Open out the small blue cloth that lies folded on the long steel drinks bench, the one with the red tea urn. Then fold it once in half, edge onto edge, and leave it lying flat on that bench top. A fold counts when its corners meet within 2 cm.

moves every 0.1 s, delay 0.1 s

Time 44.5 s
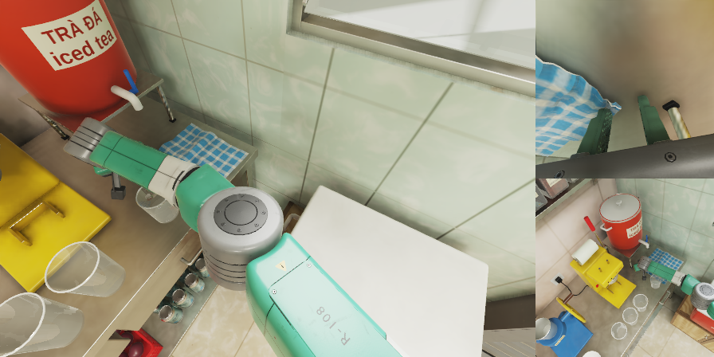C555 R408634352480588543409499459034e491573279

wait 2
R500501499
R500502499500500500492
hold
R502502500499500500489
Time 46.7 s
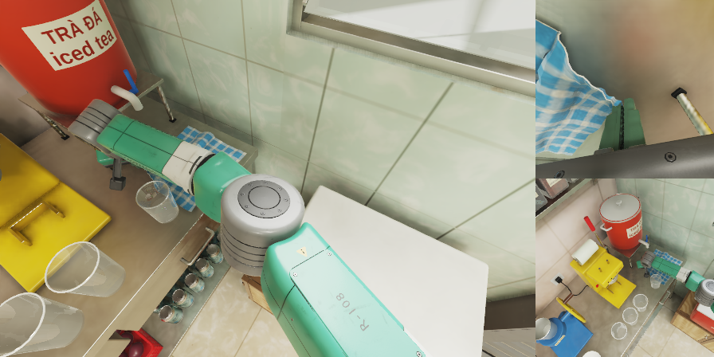C555 R413629351481592534405492469002e496571283

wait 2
R500500500
R502498498498503500500
R506495496495509500500
R511490493491516501500
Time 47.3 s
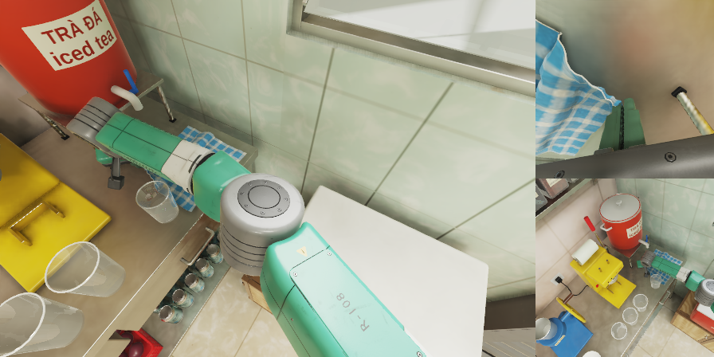C555 R414628351482593533404491472002e496571283

R515486489488522501500
R519484486486526501500
R521484484486529500500
R523486484486530500500e511493507
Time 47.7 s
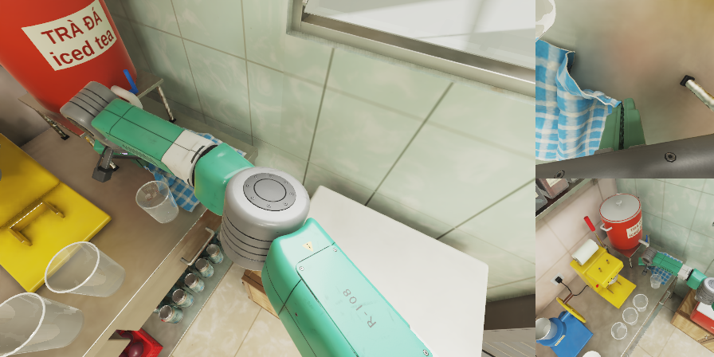C555 R420623346489597522401487505002e499568285

R525488484487531499500e514494508
R526492484488531499500
R527496483490532499500
R527501482492533499500
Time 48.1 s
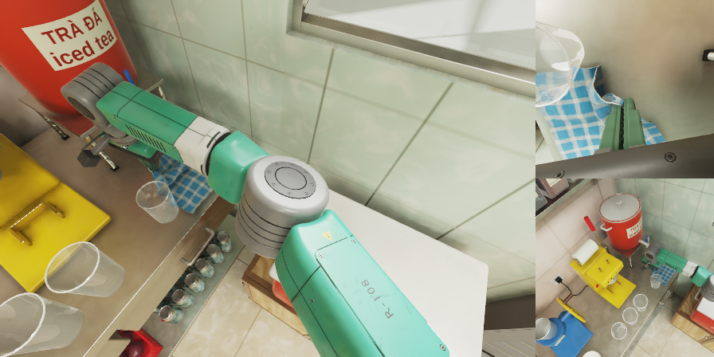C555 R429619341495599510410491542002e504568287

R528507483494533499500
R527510483495533499500
R526513483496533499500e529519505
R524515483497532499500
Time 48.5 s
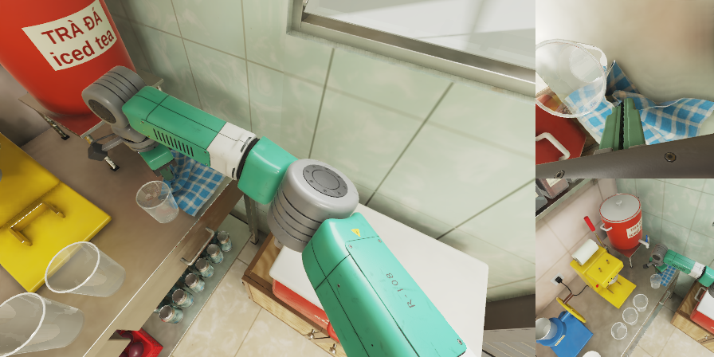C555 R441621333499600502443498582002e518577291

R521516484498530500500
R517515486499526500500
R512512490499519500500
R507508495499511500500
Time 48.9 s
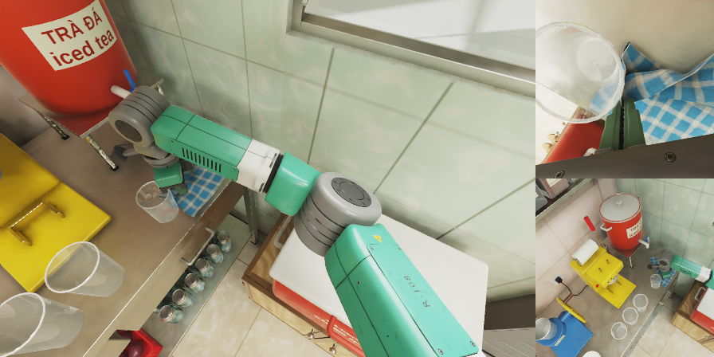C555 R448626328500600500475499597002e525583291

R503503498500505500500
hold
hold
R500501500
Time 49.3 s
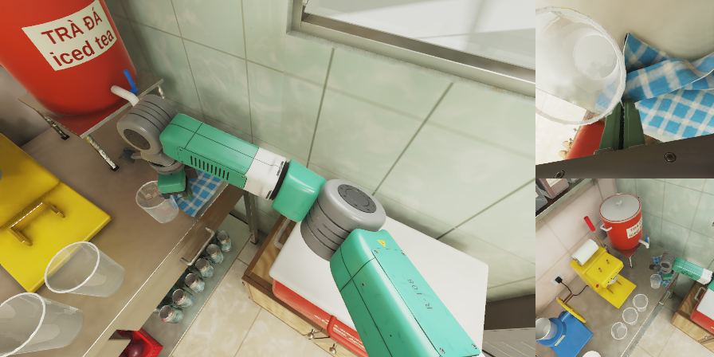C555 R450628326500600500485500599002e527586291

hold
hold
R502503494
R505506489500499500500
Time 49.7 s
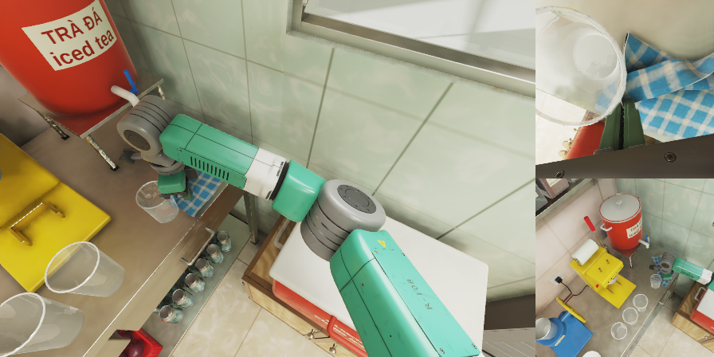C555 R450629326500600500485500599002e528587290

R507509485500498500500
R507509484499498500500
R505508486499498500500e509508498
R504506489e508504499
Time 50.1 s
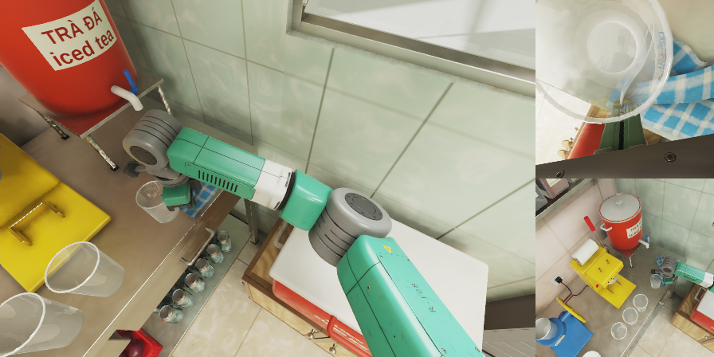C555 R452632320500600500482500598002e531591290

R503504494
hold
hold
hold
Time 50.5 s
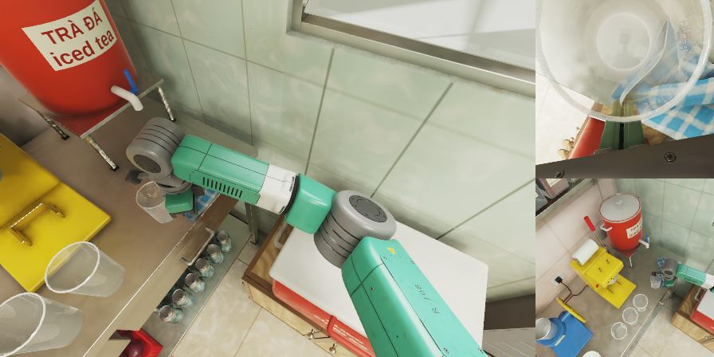C555 R453633318500600500482500598002e533592289

R500494498500500500521
R500488498500499500525
R499477505500495500500
R497470515500489500505
